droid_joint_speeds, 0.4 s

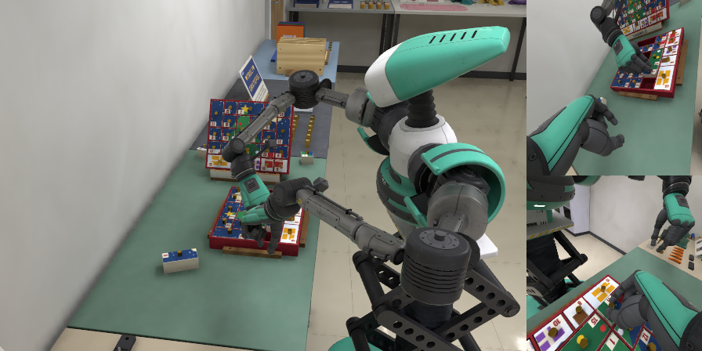R joints 110 49 -114 99 141 -68 -59, 398 -111 67, -40 -2 -91, -13 99 4, 1, tips 15 35 124, 16 58 126, 7 44 69, -10 41 61, -21 40 55. L joints 113 64 -101 126 89 -50 8, 443 101 130, 0 0 -100, -57 82 0, 10, tips 15 -29 125, 15 -65 125, 7 -44 74, -10 -40 66, -21 -39 59. Torso joints 198. Base. Camera 533 1078 826, -8 -88 -46, -100 9 0

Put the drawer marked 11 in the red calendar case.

[-0.03, -0.13, -0.06, -0.16, 0.07, -0.07, 0.01, 1.00, 0.000, 0.000, 0.000, 0.000, 0.000, 0.000, 0.000, 0.000, 0.000, 0.000, 0.000, 0.000, 0.000, 0.000, 0.000, 0.00, 0.00, 0.00, 0.00, 0.00, 0.00, 0.00, 0.90, 0.000, 0.000, 0.000, 0.000, 0.000, 0.000, 0.000, 0.000, 0.000, 0.000, 0.000, 0.000, 0.000, 0.000, 0.000, -0.001, 0.000, 0.000, 0.000]
